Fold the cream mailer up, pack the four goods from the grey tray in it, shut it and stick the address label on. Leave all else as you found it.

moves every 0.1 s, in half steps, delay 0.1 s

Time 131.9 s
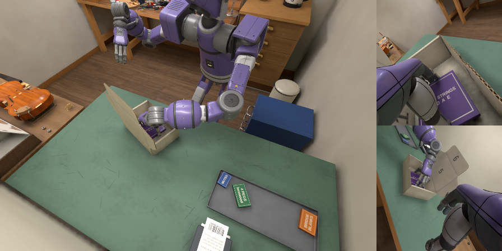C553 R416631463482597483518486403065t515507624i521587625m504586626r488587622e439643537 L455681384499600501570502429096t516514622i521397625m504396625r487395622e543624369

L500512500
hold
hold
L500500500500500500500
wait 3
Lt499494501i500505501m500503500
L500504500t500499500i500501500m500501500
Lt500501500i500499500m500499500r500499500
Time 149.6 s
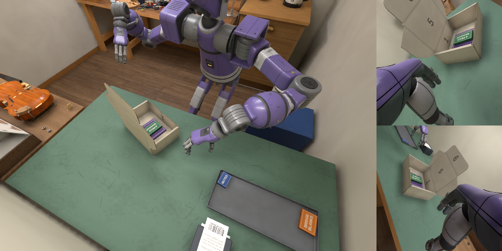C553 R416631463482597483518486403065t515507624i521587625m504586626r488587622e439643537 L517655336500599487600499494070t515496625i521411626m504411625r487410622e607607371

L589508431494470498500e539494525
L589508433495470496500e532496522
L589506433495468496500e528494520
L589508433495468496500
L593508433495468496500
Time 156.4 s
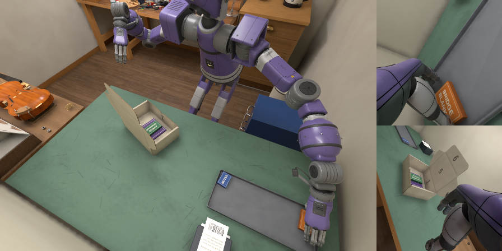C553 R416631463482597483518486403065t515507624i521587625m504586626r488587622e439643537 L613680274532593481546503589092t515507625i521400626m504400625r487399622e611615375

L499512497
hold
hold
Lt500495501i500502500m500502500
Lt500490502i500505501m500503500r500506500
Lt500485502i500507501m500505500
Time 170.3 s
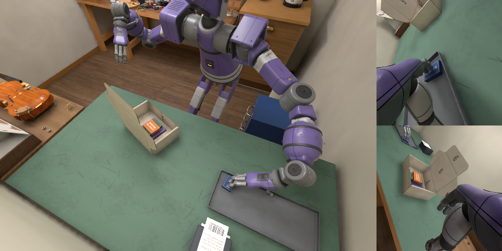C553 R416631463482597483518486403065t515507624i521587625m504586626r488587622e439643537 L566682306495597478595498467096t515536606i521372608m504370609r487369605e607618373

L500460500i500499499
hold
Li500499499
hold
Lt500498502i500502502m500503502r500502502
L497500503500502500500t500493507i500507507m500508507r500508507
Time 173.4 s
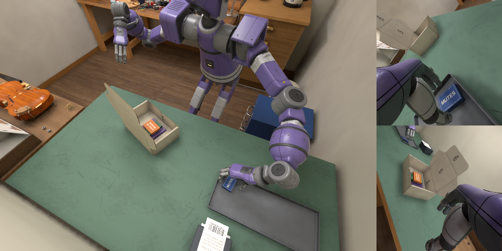C553 R416631463482597483518486403065t515507624i521587625m504586626r488587622e439643537 L548676312480597484581507441058t515489624i521416625m504417625r488416622e598619369

L496532505500498500500
L497536503
L499528502
L500516500
hold
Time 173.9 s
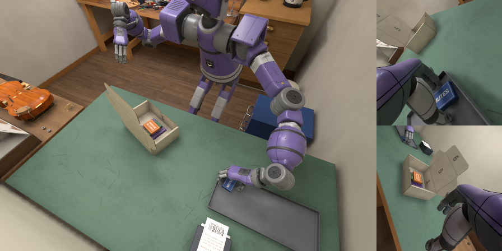C553 R416631463482597483518486403065t515507624i521587625m504586626r488587622e439643537 L547681312480597484581507442058t515490624i521416625m504417625r488416622e598620369

L500510500
hold
Lt501497500i500503500m500503500r500503500
L500506500501500498500t501495500i500505500m500505500r500505500
L500504500498500495500i500505500m500505500
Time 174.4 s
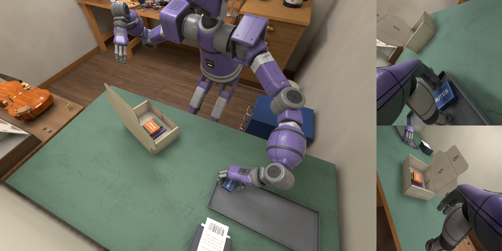C553 R416631464482597483518486403065t515507624i521587625m504586626r488587622e439643537 L547682312481597483581506442057t514489624i521417625m504417625r488417622e598620369

Lt501495500i500505500m500505500r500505500
L499502502499502497500t501495500i500505500m500505500r500505500
Lt500496500i500505500m500505500r500505500
L502502501500500500500t500496500i500505500m500505500r500506500
Lt500496500i500505500m500505500r500506500
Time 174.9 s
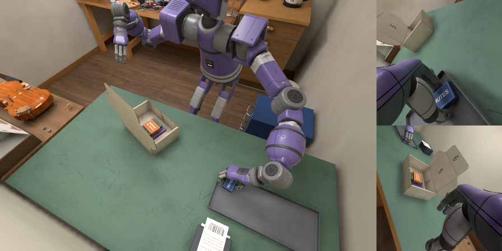C553 R416631463482597483518486403065t515507624i521587625m504586626r488587622e439643537 L547682312484597482581502442044t515483624i521424625m504425625r488425622e598620369

Lt500496500i500505500m500505500r500506500
Lt500501500i500505500m500500499r500506500
Li500506500m500499500r500506500
L501498498t500495499i500503499m500502499r500502500
L503478499t501487498i500505498m500505499
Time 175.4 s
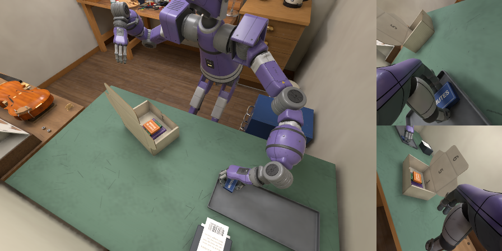C553 R416631463482597483518486403065t515507624i521587625m504586626r488587622e439643537 L547682312484597482581503442041t515483624i521428626m504428625r488434622e599620370

L500456500t501482497i500506498m500506499
L493448506t501484498
L479454515500502500500i500508499
L450464536500504500500
L425474555500504500500m500506498
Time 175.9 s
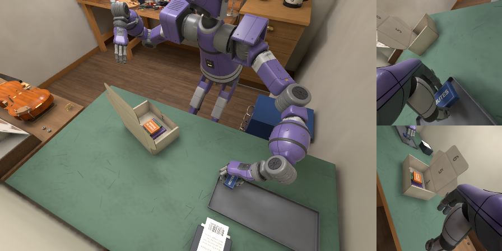C553 R416631463482597483518486403065t515507624i521587625m504586626r488587622e439643537 L546673314484597482581502442037t515480624i521428625m504428626r488433622e602616370

L413476568500506500500e506490500
L413474568e499490497
L411472567501506503500e488494493
L411474567502506501500e477496488
L411474569502506501500
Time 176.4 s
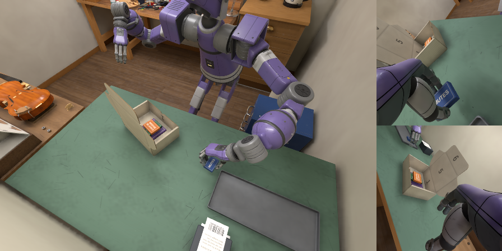C553 R416631463482597483518486403065t515507624i521587625m504586626r488587622e439643537 L524666330483597482579502438037t515480624i521428625m504429625r488434622e602614370

L411472569500506500500
L414474566
L414476566502504501500
L412478570502506501500e446498484
L411480569499506502500e440496483
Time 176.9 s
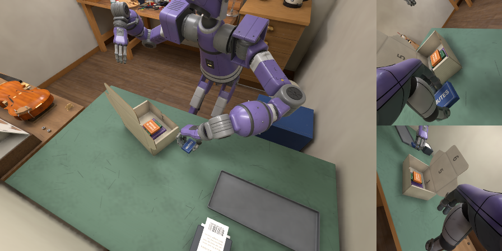C553 R416631463482597483518486403065t515507624i521587625m504586626r488587622e439643537 L501659347483597483576502435037t515480624i521428625m504429625r488434622e592615366

L410486571499504502500e434498486
L410496571502504501500e427504489
L412500570500504500500e423504492
L413502568499504502500e422504495
L410504571499506502500e413504501
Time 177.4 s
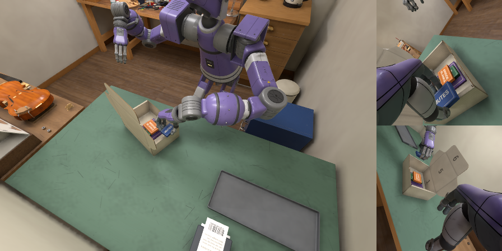C553 R416631463482597483518486403065t515507624i521587625m504586626r488587622e439643537 L478656366482597484573502432037t515480624i521428625m504429625r488434622e574614363

L411506569e413504507
L423510561500504500500e422504511
L439510548
L465506527499502502500
hold
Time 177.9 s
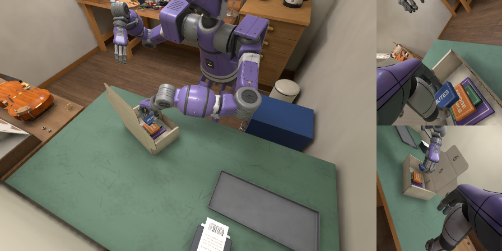C553 R416631463482597483518486403065t515507624i521587625m504586626r488587622e439643537 L456658382482597485570502429037t515480624i521428625m504429625r488434622e553615364

hold
hold
L500500500
hold
L502516501
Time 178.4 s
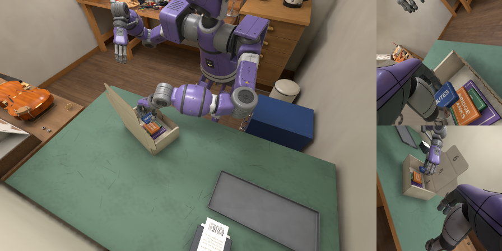C553 R416631463482597483518486403065t515507624i521587625m504586626r488587622e439643537 L455658383481597484570502429037t515480624i521428625m504429625r488434622e552616365

L502546501
L502562501t499486497
L500556500
L500538500
L500526500
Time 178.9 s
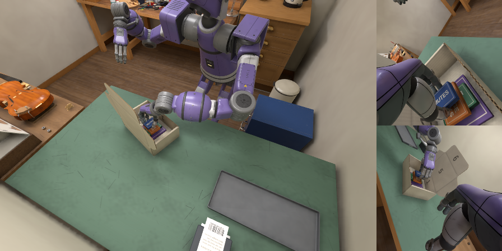C553 R416631463482597483518486403065t515507624i521587625m504586626r488587622e439643537 L455670383481597485570502429037t514480624i521428625m504429625r488433622e552621366

L502516501
hold
hold
Lt501486497r500503499
hold
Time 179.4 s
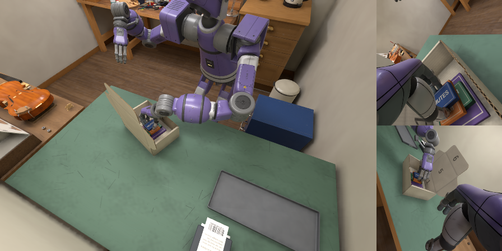C553 R416631463482597483518486403065t515507624i521587625m504586626r488587622e439643537 L455673383481597484570502429037t514480624i521428625m504429625r488433622e552623366

R503494482496504498500t500506500i500495500m500495500r500495500 Lt501493499i500504499m500503499r500501500
R508482449487510495500 Lt499500500i500499500m500499500r500499500
R513472421481516494500i500495500m500495500r500495500 Lt499501500r500498500
R515466407476518494500t500504500m500499500r500497500 Lt499501500i500498500m500498500r500497500
R517464401474520494500t501513499i500493500m500496499 Lt500502500i500498500m500498500r500497500
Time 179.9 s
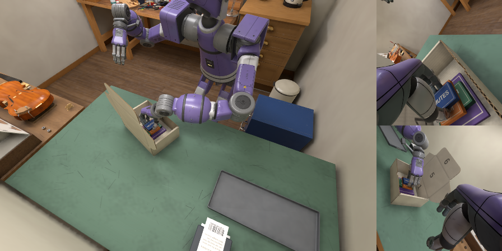C553 R418628454483596477511479403055t515512624i521582625m504582626r488582622e436641535 L455672383481597484570502429040t514482624i521427625m504427625r487433622e552623366

R517462401474518494500t500502500i500498500m500499500 L498498499t500502500i500497500m500497500r500497500
R518460399474518496500t500498500 L498490499t500507500i500492500m500491500r500488500
R518458399476518496500 L500476500t501508500i500490500m500490500r500488500e500482494
R517462412479516498500 L502466501t501506500r500488500
R514468430484512498500i500501500e466410484 L503464499r500493499
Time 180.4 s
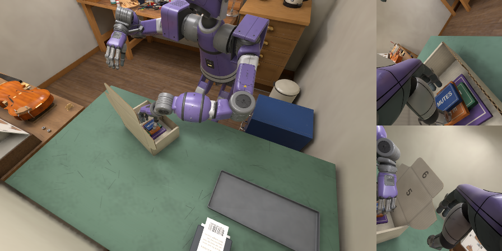C553 R423617425482590460492458410050t515514624i521579625m504580626r488581622e424625530 L455669383481597484570502429057t514489624i521418625m504418625r487420622e552622366

R510474446486510498500e474462468 L502464501500498500500i500499500
R507478451486510498500e477520441 L500466500
R510474439486512498500e475566394 L514464493502494501500
R516466420485514500500e479574353 L539464479504484502500
R520458404482516501500 L562468465504472502500
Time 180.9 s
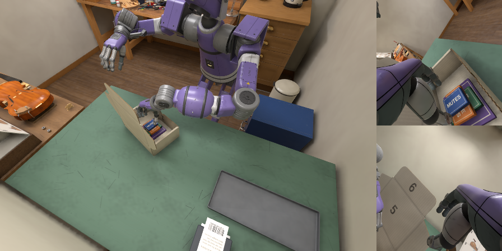C553 R425610410479585451482447417051t515514624i521580625m504580626r488581622e417620517 L457660383481597484573503431061t515491624i521416625m504416625r487415621e554617364

R521456403482518501500 L575470460504466502500
R520458404482518501500 L576470463503466503500
R520460406481518503500 L567470465503470503500
R519460402481520503500 L561472467504472502500
R519460397481520505500 L559472468504472502500e567478506
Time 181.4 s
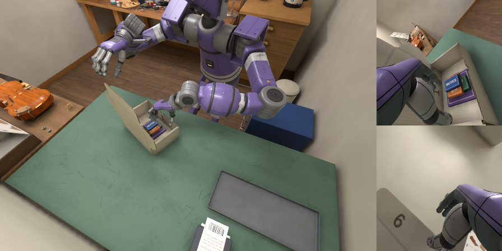C553 R430599384469576442471435430051t515514624i521580625m504580626r488581622e417627479 L476652373483597482589507455061t515491624i521416625m504416625r487415621e575613362

R517464401482520506500 L559472468503474503500e565478510
R516466405482518506500 L561470469501474503500e568480513
R515470411484518506500 L561470469501472503500e567482517
R513472412484516506500 L561468467501470503500
R509478428487514505500 L564468466503472503500
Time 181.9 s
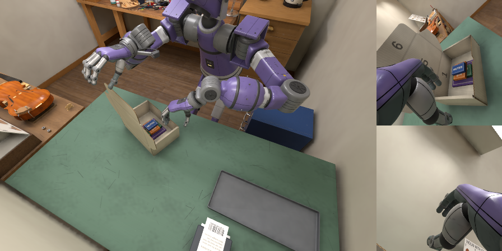C553 R435589358456565438463424446051t515514624i521580625m504580626r488581622e428624451 L492644364486597480597510479061t515491624i521416625m504416625r487415621e593608365

R505488452491510505500 L564468466504472502500
R502492475 L567464463501468503500
L572464463501468503500
R498500499 L572464463501468503500
L561470469501472503500
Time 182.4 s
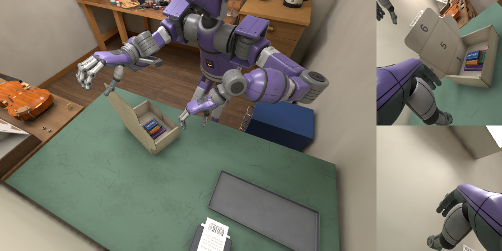C553 R436586349451561438462421452051t515514624i521580625m504580626r488581622e435621442 L510635355489597478599513506061t515491624i521416625m504416625r487415621e610604373

L542478476501480503500
hold
L503498497
hold
hold
B496501496
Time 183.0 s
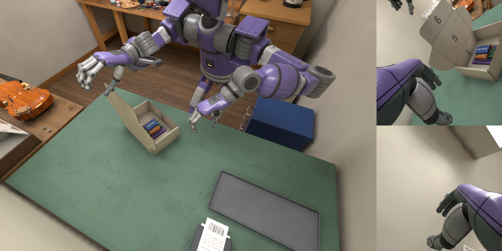C553 R436586349451561438462421452051t515514624i521580625m504580626r488581622e435621442 L517631351490597477597514518061t515491624i521416625m504416625r487415621e617602378

B483502486
B468504473
B458506465
B457506464
B467505472
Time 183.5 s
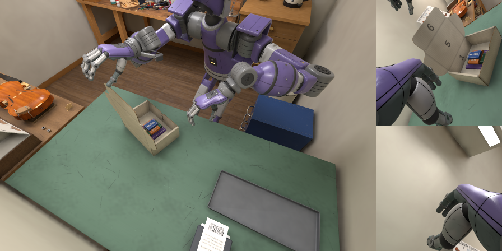C553 R434586361448561440460421454051t515514624i521580625m504580626r488581622e440621457 L516632358489597478598514513061t515491624i521416625m504416625r487415621e618602381

B483502486
hold
hold
hold
hold
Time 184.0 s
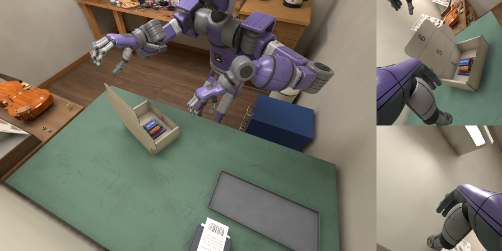C553 R435586376444561444457421457051t515514624i521580625m504580626r488581622e445621469 L516631369487597479599514506061t515491624i521416625m504416625r487415621e619602384

hold
hold
hold
L480514500503508497500
L458526502508518492500
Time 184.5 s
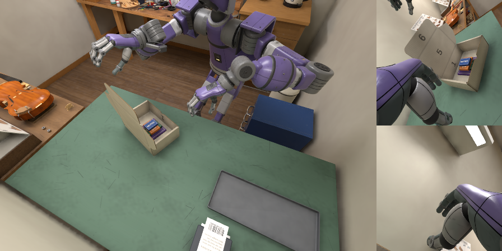C553 R435586376444561444457421457051t515514624i521580625m504580626r488581622e445621469 L516631369487597479599514506061t515491624i521416625m504416625r487415621e619602384

L438540502511526489500
L431544504512528488500
L429548505510530487500
L430546506510528487500
L427548504510530487500
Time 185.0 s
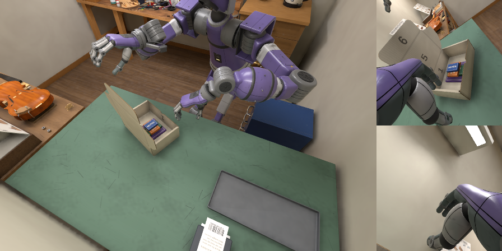C553 R435586376444561444457421457051t515514624i521580625m504580626r488581622e445621469 L501641370493599490599505486061t515491624i521416625m504416625r487415621e601606376

L424550505508530486500
L431546504508526486500
L446536504505520489500
L471520503502512494500e456500501
hold
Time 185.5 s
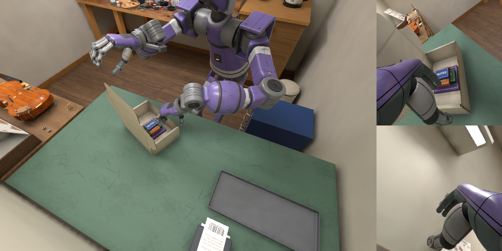C553 R435586377444561444457421457051t515514624i521580625m504580626r488581622e445621469 L484653371504600498593495462061t515491624i521416625m504416625r487415621e575612373

hold
hold
hold
hold
R498538499t500497500i500503500m500503500r500503500 L499512497t500494500i500505500m500506500r500506500
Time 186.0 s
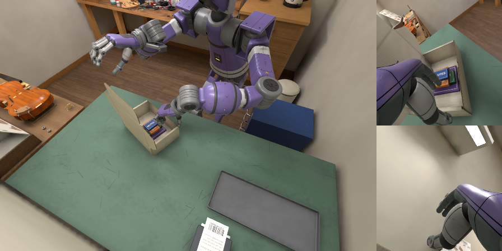C553 R435586377444561444457421457051t515514624i521580625m504580626r488581622e445621469 L483654372505600498592495461061t515491624i521416625m504416625r487415621e574611373

R496576498 L499526497t500488500i500511500m500511500r500511500
R494604498501500498500 L499540497t500488500i500512500m500512500r500512500
R493600497501502498500e505554530 L500546500t500495500i500502500m500501500r500505500
R494576493 L500554500t501484497i500508499m501504499r500504500
R496546488499500502500 L500562500t500498500i500502500m500502500
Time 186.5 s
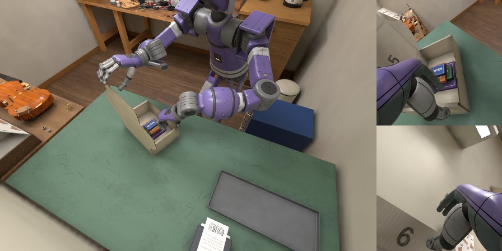C553 R434604376444561444456421457057t515511624i521583625m504583626r488584622e446632474 L483661371505600498592495461039t515480624i521426626m504427625r487426621e574614374

R498524480497500503500 L501568498t501493499i500507499m500505499
R497520477497500503500 L500572500t501495499i500505499m500503499r500505500
R495526481496500505500 L497564501t500503500i500499500m500500501r500500501
R494538489496500505500 L496556505t500505501m500499501r500499500e493518506
R494542493493500506500 L495542507t499507502
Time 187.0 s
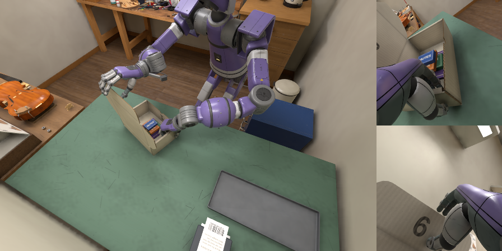C553 R433614371442558443459419459057t515511624i521583625m504583626r488584622e448637474 L483679371505600498592495461029t515474623i521431625m504429625r487430622e573622375

R496538498492500510500 L496526505t500503501
R501526503485500515500 L498516504
R502518505478500521500e504526521 Li500498501
R506512507475500524500 Li500497501
R506512507474500526500 Lt500498499m500497500
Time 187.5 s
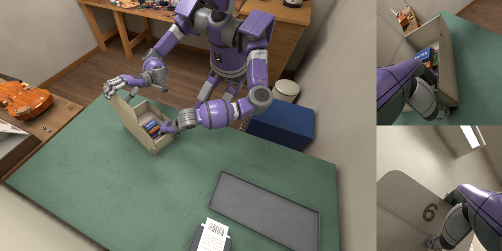C553 R433620372435541436470409471058t515511624i521585625m504583626r488584622e450644479 L482682372504600498592496461034t515479625i521431625m504430625r487428621e572624376

R506514507477500523500i500497500 Li500496501
R505518504483500519500
R501528503488500512500t500499501i500495501 Li500495501m500498501
R498538499492500508500t500498501i500493501 Li501494501m500499501
R496546498i500490501
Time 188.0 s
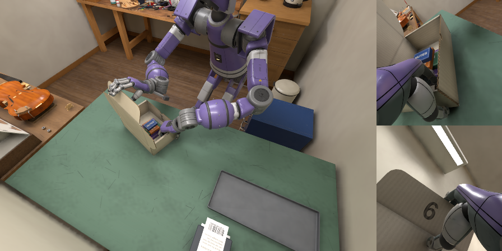C553 R435621374431520431486402486061t515511624i521591625m504583626r488585621e452649482 L482682372504600498592496461034t515478624i521431625m504428625r487428621e572624376

R496554498t500501500i500494501m500499500r500499500 Li501493501
R499546502t500510499i500492501m500497499 Lm500500501
R508530512503500499500t501520497i500490500m500494499r500497500e501508513 Lt501498501
R520520530506500496500t501524496i499486500m500493499e496510526 Li500493502
R530514543508502492500t500492500i500496500m500501500r500499500e497514533 Li500493502
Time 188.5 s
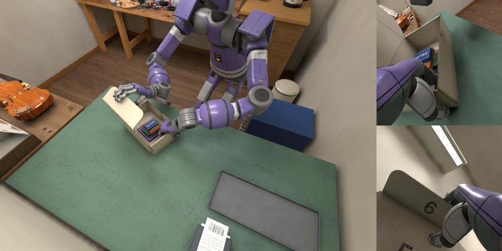C553 R437630376431520431486402486045t516523623i521584625m504581625r488583622e454653485 L482682372503600498592496461035t515478624i521430625m504428625r487428621e572624376

R532522544511502489500m500503500r500501500 Lm500500501
R525532534512502488500 Li500493501
R511544520512500486500
R500556506515500485500 Li500492501
R483560489514502486500i499494500m500495500r499496500 L499516502
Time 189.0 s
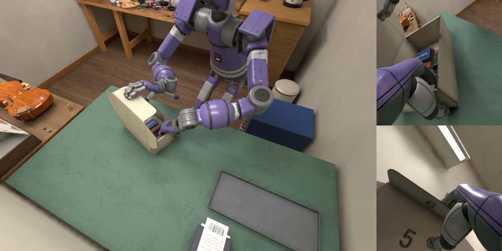C553 R444636384433531433478405478062t515511624i522588625m504588625r488586622e455656492 L482682372503600499592497461035t515478625i521429626m504428626r487428621e572624376

R474554480509502489500i499492499 Lt501498499m500501500
R492530494i499491500m500490500
R516494518504500495500m500491500r500501500e494500508 L499512502
R531456530508500492500i500496500m500492499e489492506 L503494499i500491501
R532432533514500486500i500498500e488486493 L506470496m500501500
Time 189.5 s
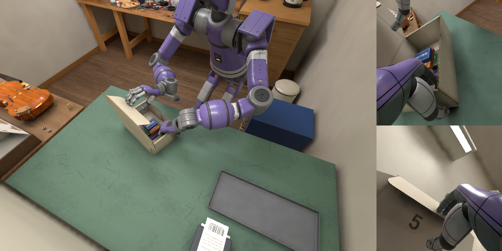C553 R444641385435539435472408472056t515511624i521580625m504583626r487583621e456658493 L482682372503600499592497460034t515478624i521429626m504428626r487428621e572624376

R524440530518500482500i500499500e490484487 L504434495t500499500i500497500
R518460529521500481500i500501500m500502500e490486487 L503410497t500501500i500505499
R510480532522496483500i500502500m500504500e484484502 L501404498i500507499
R503498534522490488500i500503500 L500420500
R496506535525484493500 L501444498497502501500
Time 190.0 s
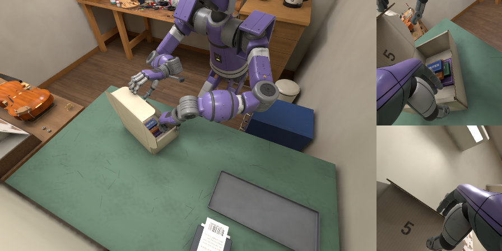C553 R450631394443559442460419456056t515511624i521581625m504582625r487584621e452654492 L483664371504600498592495461034t516477624i521427626m504429626r487428621e574616374

R492510536526480496500i500501500 L502466496494506504500
R489510537527478498500 L503476493490510509500
R486510533527476503500 L504480491488512514500
R486512529527474507500m500499500 L505484487483516519500
R483510525527474509500 L507488483481518520500
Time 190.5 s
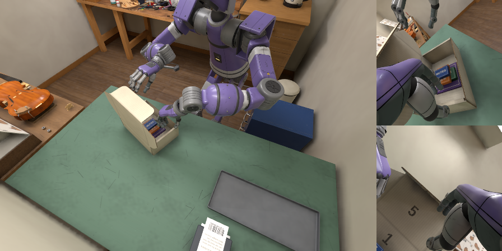C553 R448634403454572448471433432058t515511624i521583625m504583625r487584621e443647503 L483655369496599490589499454034t515477624i521428625m504429626r487428621e576613373

R483510519524478510500 L506490481480518522500
R481508514521480511500 L506492481481520525500
R478508510521480511500 L507494479480520526500
R479508509521480511500 L507494479478520528500
R479508509521482513500 L504494480478518526500e533506505
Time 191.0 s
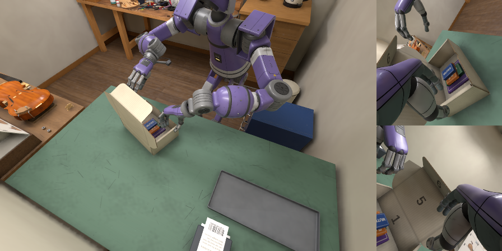C553 R443636408456578456492447415057t515511624i521583625m504583625r487584621e436637514 L484652364472592475579507439034t515477624i521428625m504429626r487428621e585615374

R479508509518484514500 L504494480480516522500
R477508508516482518500 L500492478481516520500
R477508508516482518500 L498494478481518520500
R476508510515482517500 L497494475480518522500
R478508510512482518500 L497496471478518521500
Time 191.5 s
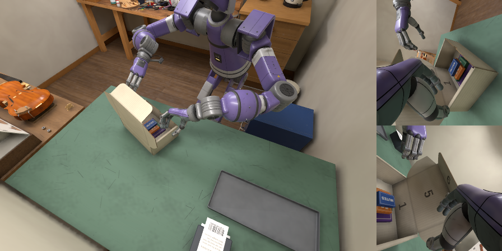C553 R437638410451578461513462408057t515511624i521583625m504583625r487584621e432628519 L483650358449579465566509425034t515477624i521428625m504429626r487428621e591618375

R478510510511482520500 L496496468477520523500
R479508509511480520500 L494496467477520525500
R481508509509480519500 L494496467477520525500
R480508511508478518500 L494496467479518524500
R481510509505476519500 L493498471482518523500
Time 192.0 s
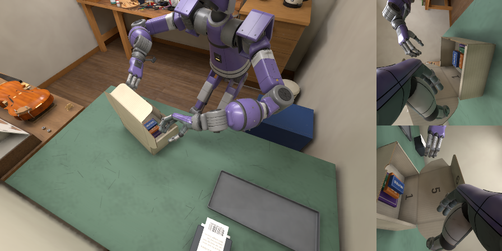C553 R431640413445572459535475410057t515511624i521583625m504583625r487584621e431623525 L481648349428558462550506414034t515477624i521428625m504429626r487428621e592624377

R480510507502476520500 L494498474485516520500
R481512505500474520500 L496500479487512516500
R480510502500470520500 L496498483491508511500
R477512499498468521500 L498500490495506507500
R474512496496466520500
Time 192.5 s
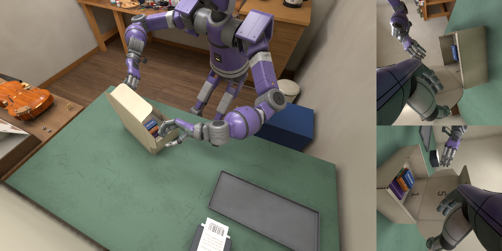C553 R426642413444563446559485421057t515511624i521583625m504583625r487584621e431618531 L480646344416543465539502408034t515477624i521428625m504429626r487428621e588629378

R474512494497468518500
R475508492495470517500
R475510492493470517500
R474510489493470517500
R477512488492470514500
